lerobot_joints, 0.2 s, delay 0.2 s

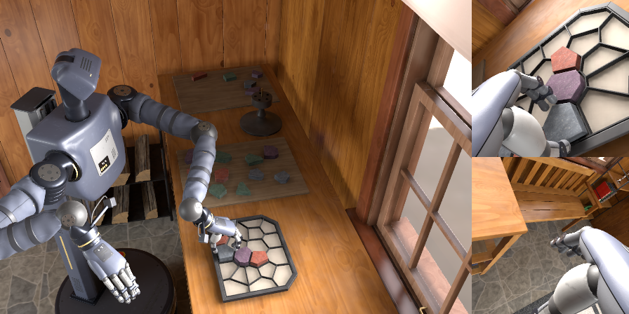R joints 66 98 -43 129 79 -82 50, 404 -416 1086, 0 0 -100, 96 -29 0, 96, tips 15 -12 123, 21 106 124, 4 106 125, -13 107 122, -28 104 102. L joints 83 -2 -99 77 51 -95 115, 565 -57 869, 0 0 -100, -83 -55 0, 50, tips 16 -12 124, 24 -78 125, 6 -75 125, -10 -43 56, -22 -42 51. Torso joints 664. Base. Camera 940 -1029 2143, -25 72 -64, 94 33 0
{"right_j1.pos": 66.1, "right_j2.pos": 98.3, "right_j3.pos": -43.0, "right_j4.pos": 129.2, "right_j5.pos": 79.3, "right_j6.pos": -81.7, "right_j7.pos": 49.9, "right_grip.pos": 100, "right_thumb_x.pos": 15.0, "right_thumb_y.pos": -12.0, "right_thumb_z.pos": 123.1, "right_index_x.pos": 21.1, "right_index_y.pos": 105.7, "right_index_z.pos": 124.2, "right_middle_x.pos": 4.0, "right_middle_y.pos": 106.3, "right_middle_z.pos": 125.3, "right_ring_x.pos": -12.5, "right_ring_y.pos": 106.7, "right_ring_z.pos": 121.6, "right_little_x.pos": -28.1, "right_little_y.pos": 104.4, "right_little_z.pos": 102.2, "left_j1.pos": 82.9, "left_j2.pos": -1.8, "left_j3.pos": -99.1, "left_j4.pos": 77.1, "left_j5.pos": 51.2, "left_j6.pos": -95.4, "left_j7.pos": 115.0, "left_grip.pos": 52, "left_thumb_x.pos": 15.5, "left_thumb_y.pos": -11.5, "left_thumb_z.pos": 124.4, "left_index_x.pos": 24.0, "left_index_y.pos": -78.3, "left_index_z.pos": 125.3, "left_middle_x.pos": 6.4, "left_middle_y.pos": -75.1, "left_middle_z.pos": 125.4, "left_ring_x.pos": -10.2, "left_ring_y.pos": -42.6, "left_ring_z.pos": 55.7, "left_little_x.pos": -22.2, "left_little_y.pos": -42.2, "left_little_z.pos": 51.0, "t1.pos": 664.2, "forward.pos": 0.0, "left.pos": 0.0, "turn_left.pos": 0.0}

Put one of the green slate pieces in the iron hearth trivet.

{"right_j1.pos": 66.1, "right_j2.pos": 98.4, "right_j3.pos": -43.2, "right_j4.pos": 129.3, "right_j5.pos": 79.2, "right_j6.pos": -81.5, "right_j7.pos": 50.0, "right_grip.pos": 100, "right_thumb_x.pos": 14.9, "right_thumb_y.pos": -12.0, "right_thumb_z.pos": 123.1, "right_index_x.pos": 21.1, "right_index_y.pos": 105.6, "right_index_z.pos": 124.3, "right_middle_x.pos": 3.9, "right_middle_y.pos": 106.3, "right_middle_z.pos": 125.3, "right_ring_x.pos": -12.6, "right_ring_y.pos": 106.7, "right_ring_z.pos": 121.6, "right_little_x.pos": -28.2, "right_little_y.pos": 104.3, "right_little_z.pos": 102.2, "left_j1.pos": 83.2, "left_j2.pos": -1.3, "left_j3.pos": -97.6, "left_j4.pos": 78.1, "left_j5.pos": 51.1, "left_j6.pos": -96.8, "left_j7.pos": 114.4, "left_grip.pos": 88, "left_thumb_x.pos": 15.5, "left_thumb_y.pos": 4.1, "left_thumb_z.pos": 124.5, "left_index_x.pos": 24.0, "left_index_y.pos": -96.9, "left_index_z.pos": 125.4, "left_middle_x.pos": 6.4, "left_middle_y.pos": -97.0, "left_middle_z.pos": 125.5, "left_ring_x.pos": -10.2, "left_ring_y.pos": -41.7, "left_ring_z.pos": 59.7, "left_little_x.pos": -21.3, "left_little_y.pos": -40.0, "left_little_z.pos": 56.2, "t1.pos": 665.1, "forward.pos": 0.0, "left.pos": 0.0, "turn_left.pos": 0.0}
